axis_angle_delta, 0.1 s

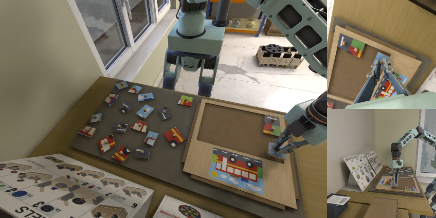R 514 415 76, 0 0 -100, 80 61 0, 11. Base. Camera 825 151 576, -57 -25 -78, -32 94 -7

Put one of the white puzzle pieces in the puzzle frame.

position: 0.2 0.5 -1.0; rotation: 0.15 0.00 0.99 3.0; gripper: 0.0
